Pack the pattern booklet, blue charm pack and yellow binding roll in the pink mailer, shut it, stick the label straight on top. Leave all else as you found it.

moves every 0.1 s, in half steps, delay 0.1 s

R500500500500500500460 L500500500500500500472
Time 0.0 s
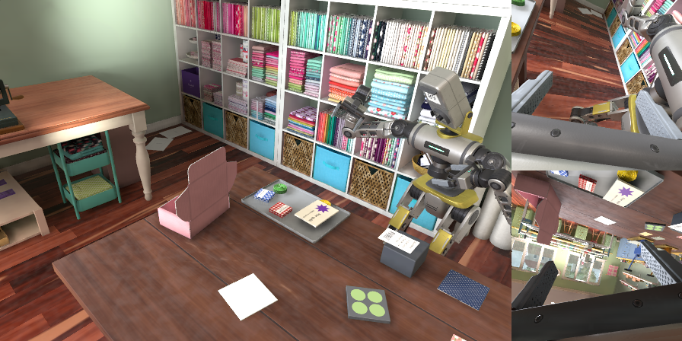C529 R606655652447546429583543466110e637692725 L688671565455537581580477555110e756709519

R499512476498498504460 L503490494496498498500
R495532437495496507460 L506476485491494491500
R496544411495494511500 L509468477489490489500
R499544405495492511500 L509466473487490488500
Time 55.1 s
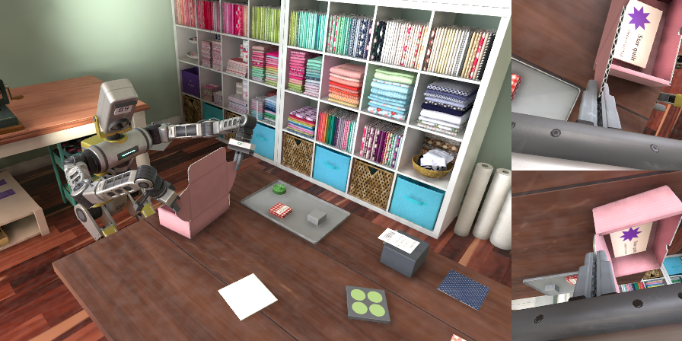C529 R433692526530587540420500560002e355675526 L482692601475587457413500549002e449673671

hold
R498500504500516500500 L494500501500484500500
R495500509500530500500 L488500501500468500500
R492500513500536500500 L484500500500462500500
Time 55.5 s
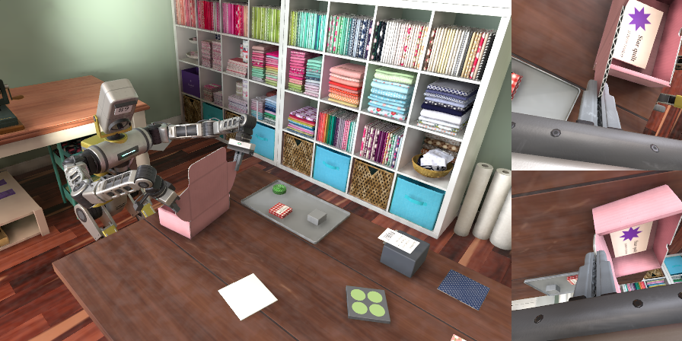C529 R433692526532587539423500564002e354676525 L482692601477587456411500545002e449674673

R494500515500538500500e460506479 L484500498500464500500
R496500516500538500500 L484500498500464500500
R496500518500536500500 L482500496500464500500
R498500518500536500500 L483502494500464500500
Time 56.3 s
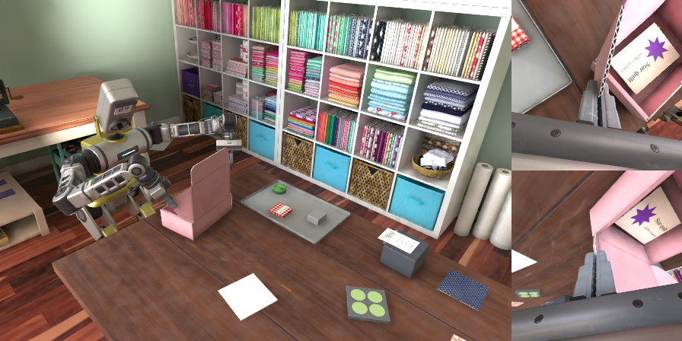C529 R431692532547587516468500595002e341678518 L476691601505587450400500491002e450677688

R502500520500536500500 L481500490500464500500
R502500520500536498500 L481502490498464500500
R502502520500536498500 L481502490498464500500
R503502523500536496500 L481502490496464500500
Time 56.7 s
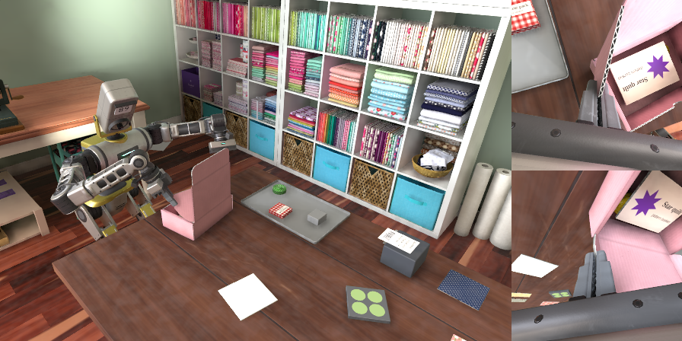C529 R430692536550586502496500600002e340677518 L472692600519586453407501464002e450676689

R503502523498536496500 L481504488496464498500
R503504523499536494500 L481504488494464495500e499488492
R503504523499534494500 L481506488494466495500e500488486
R503504523497534492500 L481506488494466495500e498486480
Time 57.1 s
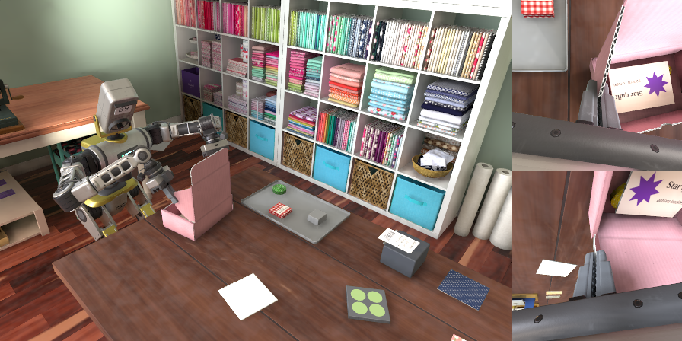C529 R431692540552584487523501597002e342675519 L468692598533584458420502440002e449674688

R503506523497534492500 L481506488493466495500
R503506523497534490500 L481508488491466495500
R503508523497534490500 L481508488491466493500
R500512520496528485500 L481512492489472489500
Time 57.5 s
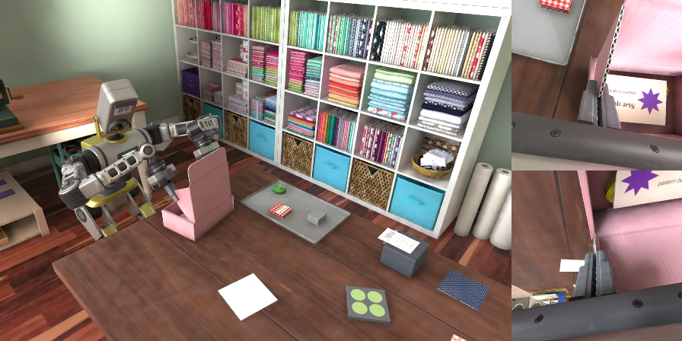C529 R431693545552580471548501588002e347674521 L464693596547580464438501421002e449671683

R496516518490520481500 L480518496486480484500
R490522515487512474500e493506495 L482524502482490478500
R486526513483504472500e485516490 L483528506481496474500
R485530510479498471500e481522488 L485532510481500472500
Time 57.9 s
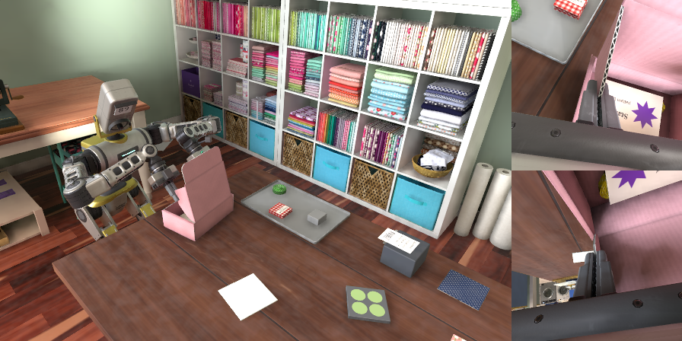C529 R430697549558570457562497579002e349674522 L460696595562570465452498412002e449672681

R485530508479496471500e483526490 L487532511481504470500
R487530505477492475500 L490532513485508470500
R488526503478490479500 L495528511489510473500
R492518501485492488500 L495518507494508483500
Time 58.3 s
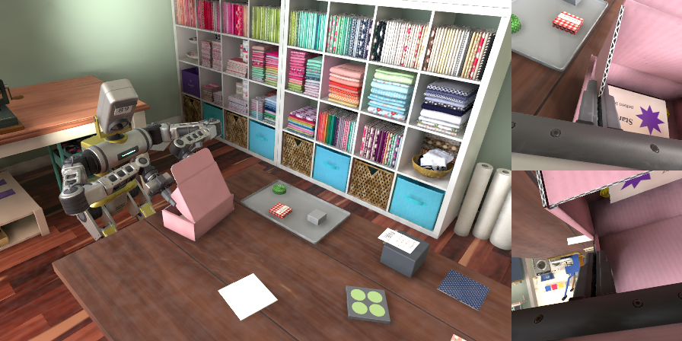C529 R427703550572548450559497581002e345680520 L458703597575548455450497414002e450679686

L498508502499504494500
hold
hold
L500502498500500500516
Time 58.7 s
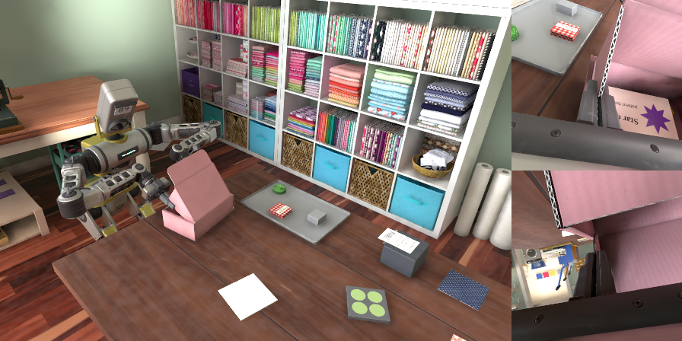C529 R426705550576541449556499583002e343682519 L457705598577541451447499415002e450681688

hold
hold
hold
hold
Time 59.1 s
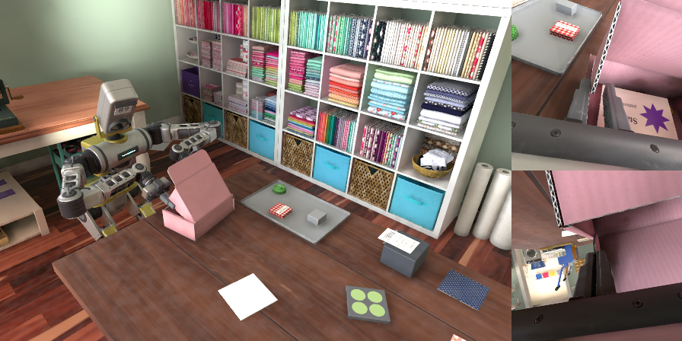C529 R426705550576541450556499583002e343682519 L457705598577541451447499415018e450681688

hold
L478500516509502513500
L460502534517502526500
L471498545521506531500
L494494550521512529500
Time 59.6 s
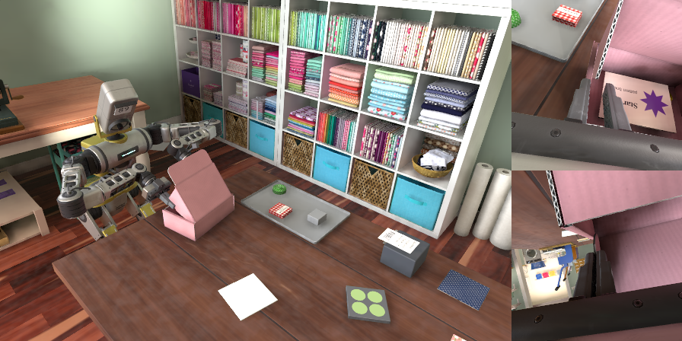C529 R426705550576541450556499583002e343682519 L452705602571553454446499416018e450680689

L516484554519518524500
L528472552516522520500e474484586
L529448531509524513500e476480566
L525424511501526506500
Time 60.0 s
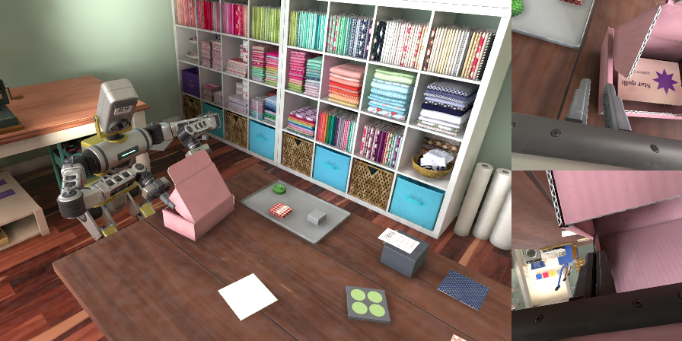C529 R426705550576541450556499583002e343682519 L455701613554570453435500424018e446676705

L521406492498530500500
L520396484494530495500
L518390480493530493500
L516392480491530493500
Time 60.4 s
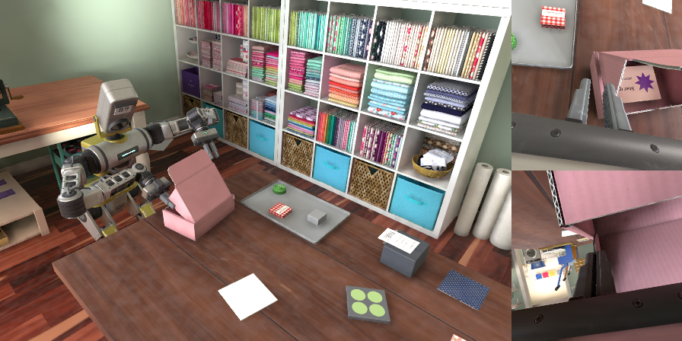C529 R426705550576541450556499583002e343682519 L460680612543568441420498440018e444672710

L513398475491528493500
L506410468493524493500e504468468
L486440450494516495500
L465470432496510496500
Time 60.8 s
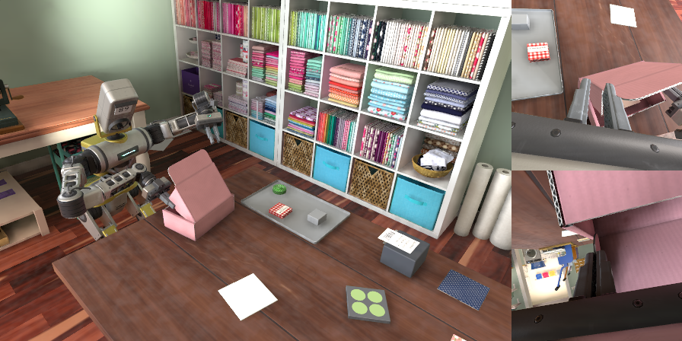C529 R426705550576541450556499583002e343682519 L462659606533563430410499457018e444667705

L451494416
L442504409
L438508406
L440512407
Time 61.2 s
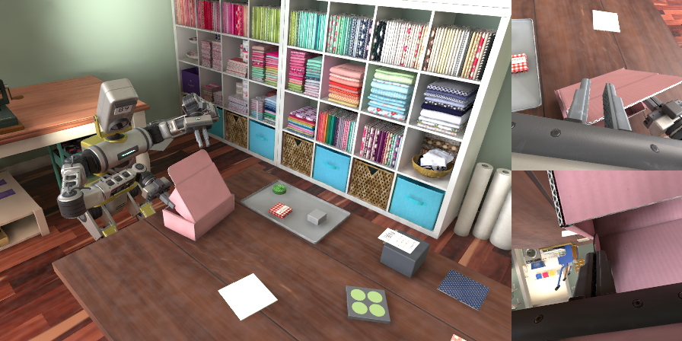C529 R426705550576541450556499583002e343682519 L451658588532562428409500459018e446661690

L442520411e489478420
L447526419e486480430
L467518452e491492457
hold
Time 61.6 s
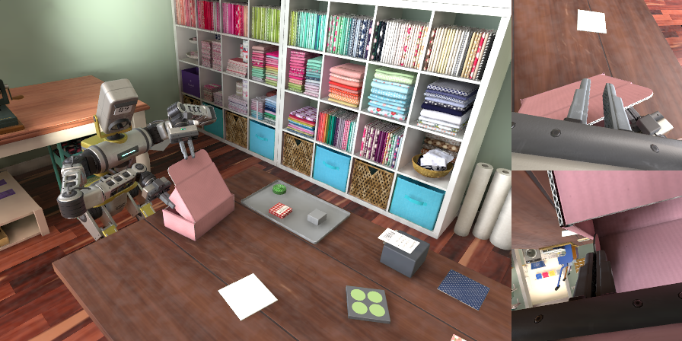C529 R426705550576541450556499583002e343682519 L439662569532562428409500459018e444656673

L502500500
R500500500
L496504502500500500482
L480520514500502500500
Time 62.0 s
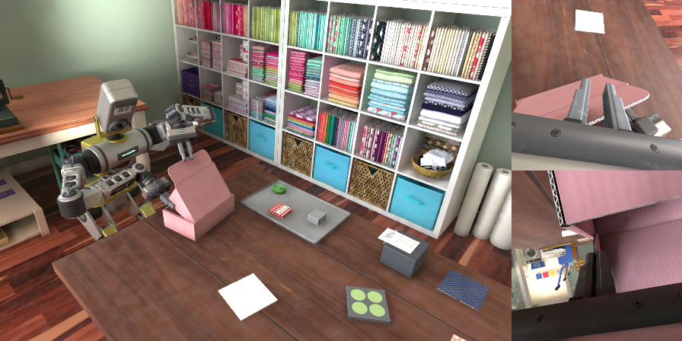C529 R426705550576541449556499583002e343682519 L439662569532561428409500459018e444656671

L467536526
L462548530
L465556524
L476566515
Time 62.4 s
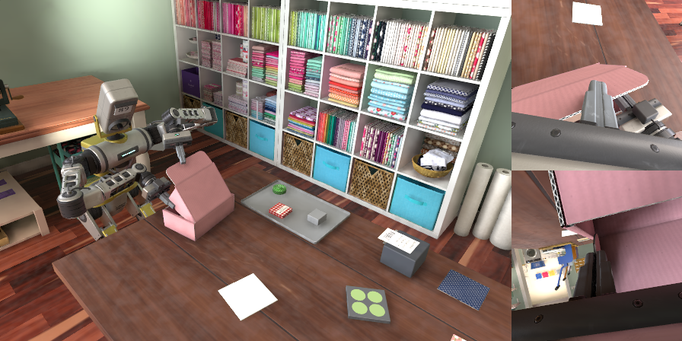C529 R426705550576541449555499583002e343682519 L432670574532561427408500460000e445658675

L489574507
L506572497
L519568488
L524552485
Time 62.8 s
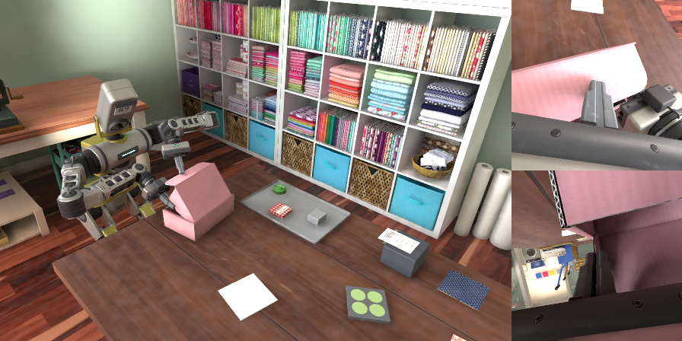C529 R426705550576541449556500583002e343682519 L430683575532561427408500460000e447664676

L519532488
L502506498
L487484511e496480504
L478466514
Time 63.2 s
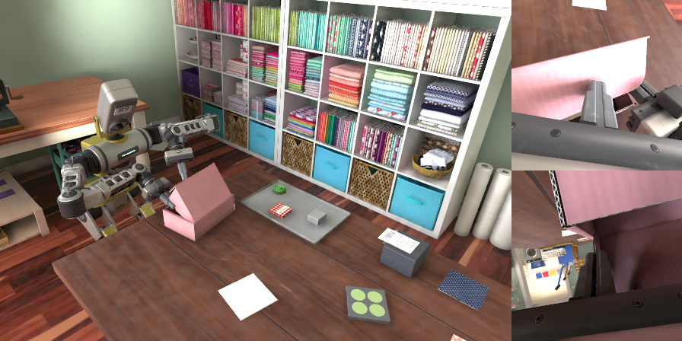C529 R426705550576541449556499583002e343682519 L432687573532561427408500460000e448668676

L481464512
L489476507
hold
hold
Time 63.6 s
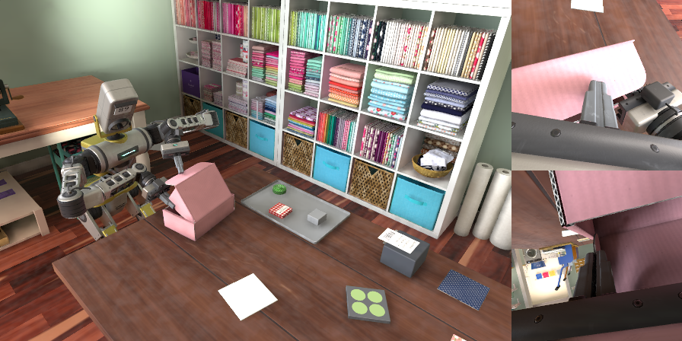C529 R426705550576541449556499583002e343682519 L429681576532561428408500460000e447663676

hold
hold
hold
L502500498
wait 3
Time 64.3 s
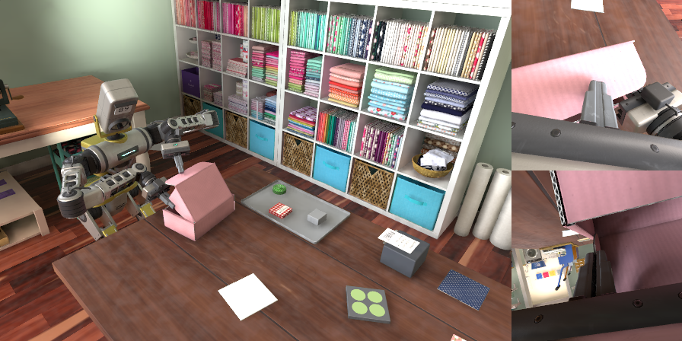C529 R426705550576541449556500583002e343682519 L429681575532561428408500460000e447663676

hold
R500500500500500498516
hold
hold
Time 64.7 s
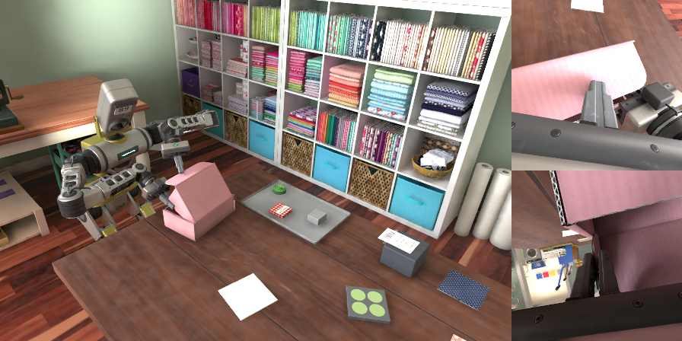C529 R426705550576541449556499583019e343682519 L429681575532561428408500460000e447663676

R500500500
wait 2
R482502514509500511500
R463502524516500522500
R454500515517496526500
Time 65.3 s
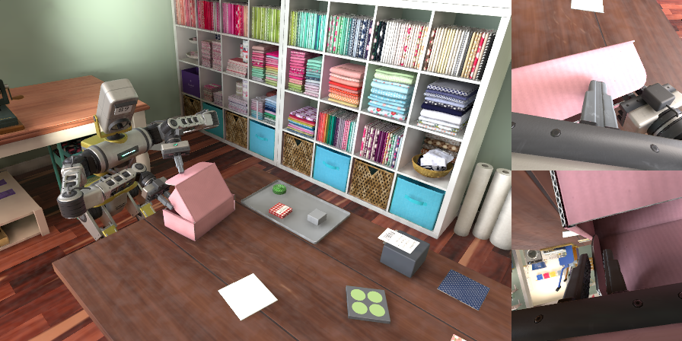C529 R424705551575544450556499583018e343682519 L429681575532561428408500460000e447663676

R452498495515492526500
R451496468513484524500
R453492450512480521500
R452490440512478521500
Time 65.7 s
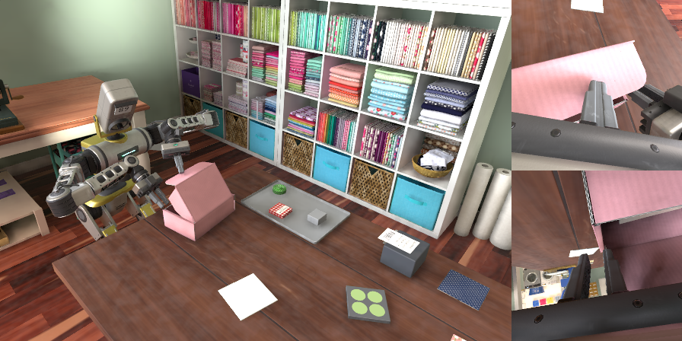C529 R414705551568562461551500586018e333679516 L429681575532561428408500460000e447663676

R456490443512478519500
R472494463507486511500
hold
hold
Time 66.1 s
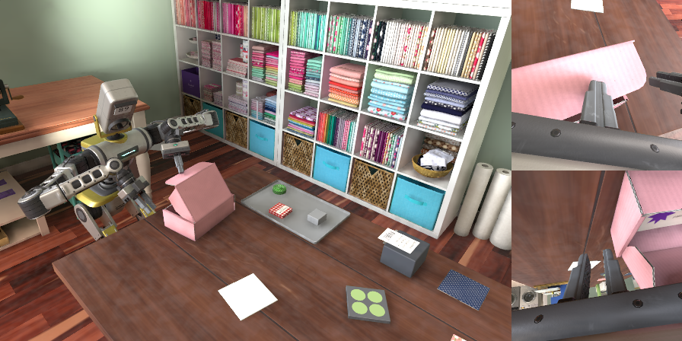C529 R406703540564573475538499592018e313680514 L429681575532561428408500460000e447663676

hold
hold
R517500490512490497540 L496508504
R535500478525480495540 L491516505500502500500
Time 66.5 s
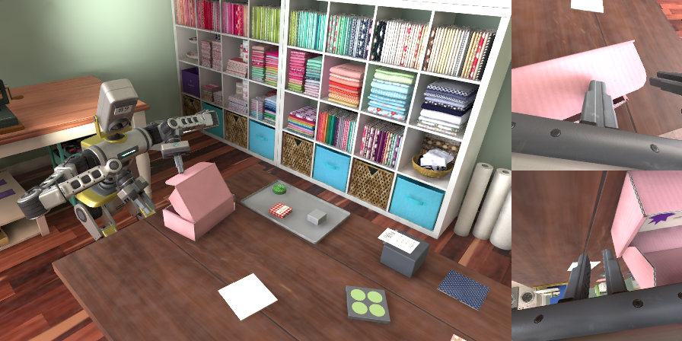C529 R406703540564573475538499593018e313680514 L429681575532561428408500460000e447663676

R542498469529476493540 L491522507
R544496471529474493540 L491520507
R542496470529476491540e502508500 L491520507
R542494470529476491540 L493520507
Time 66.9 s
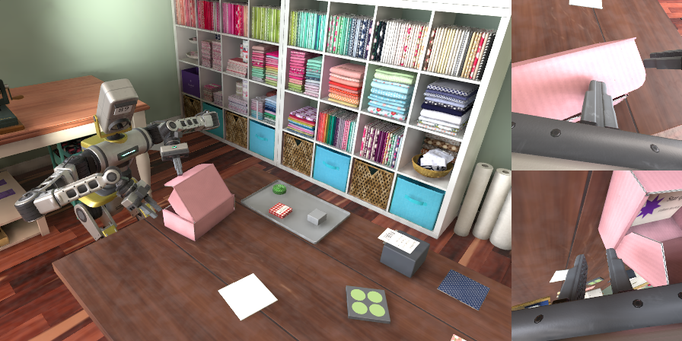C529 R414703534568573501522479595042e310683514 L427685577531561427408500461000e447665677

R539494472527476491540 L493520507
R539496472527476491531 L493522505
R539496472529476491500 L491520505
R539494472529476493500 L491520505
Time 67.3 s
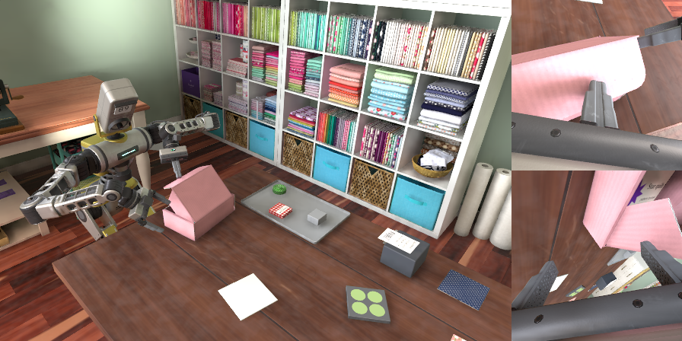C529 R423702528570566528503458591110e315686514 L426689578531561427408500461000e448666677

R539494472527476493500 L491520505
R535494472525478493500 L493518505500502502500
R522498482517486496500 L496512504
hold
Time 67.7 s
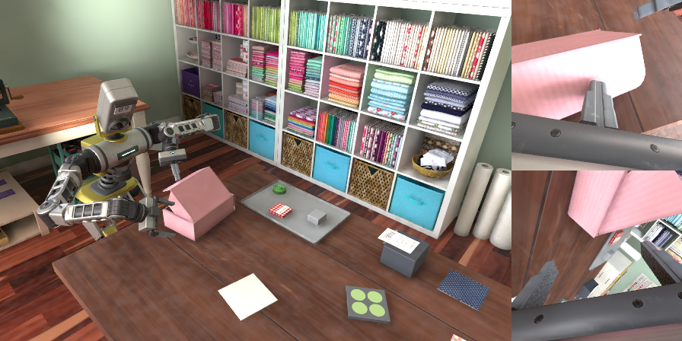C529 R431700522566554553485440579110e328690515 L424693579531561427408500461000e449668678

hold
hold
R500500498
hold
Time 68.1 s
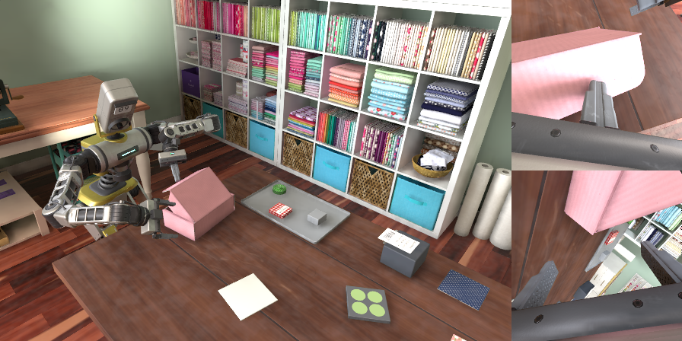C529 R432700522565552556483438577110e331690515 L424693579530561427408500462000e449668678

R514504518504496500500
R543510551510492503500
R564516576512488503500
R569516584514486504500
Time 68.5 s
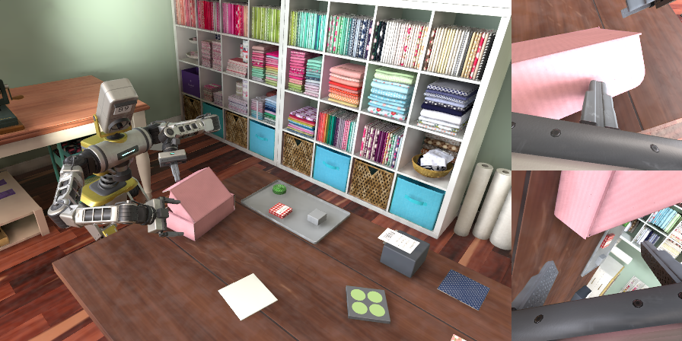C529 R438701529562550560481435574110e335691516 L424693579530561427408500461000e449668678

R563518580514488504500
R554518573512490503500
R538520559508492503500
R517522544
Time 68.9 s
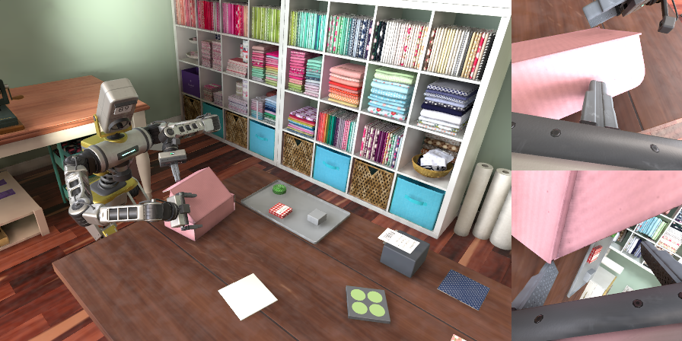C529 R450705545555546570477428565110e350693522 L424693579530561427408500461000e449668678

R503520527
R499510510500500500500
hold
hold
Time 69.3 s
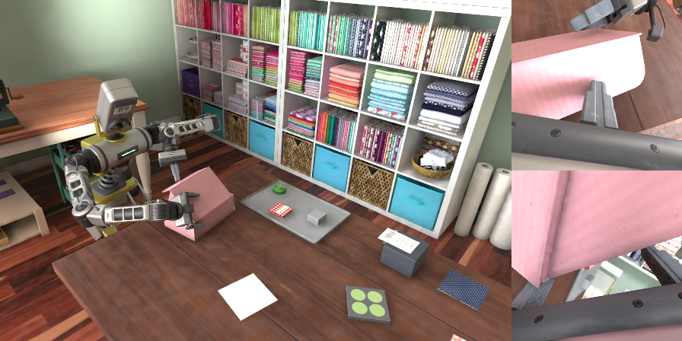C529 R451708550554546571476428565110e352695524 L424693579530561427408500461000e449668678

hold
R496500502498498496500 L507518495
R494502503497496494500 L515532490
R494502503495496493500 L522538486
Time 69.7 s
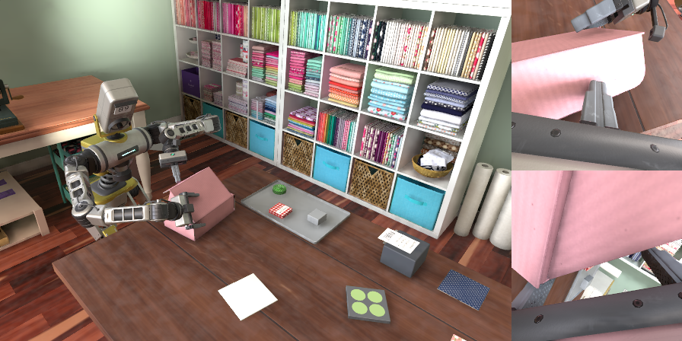C529 R451708550554545571474429565110e351696524 L425695579530561427408500461000e449669678

R496504504495496493500 L522536484
R496504504495494491500 L515540488
R494506503491492489500 L509542493e500518496
R492508503489490487500e489502495 L502544498e502516500
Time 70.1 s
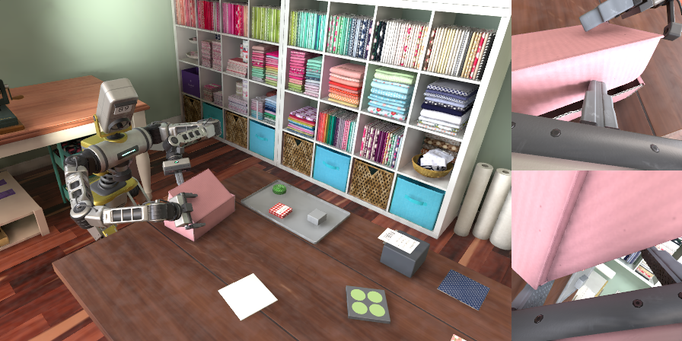C529 R450709550554545571467434567110e350697523 L428703577530561427408500462000e450674678

R489508505490490485500 L496540502
R493506505493494491500 L496526502
R498504504
hold
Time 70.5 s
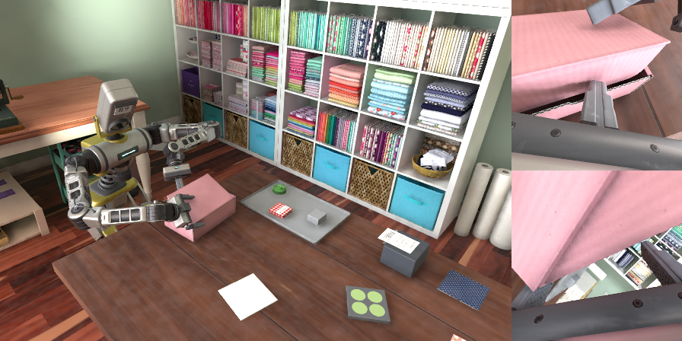C529 R448710551554546571458442570110e348697522 L428709577530561427408500461000e450678678

R500502502502500500500 L500502498
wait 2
R500502500500502500500 L494500503
R498504498500504498500 L485496510
R496504496498504498500 L482492514
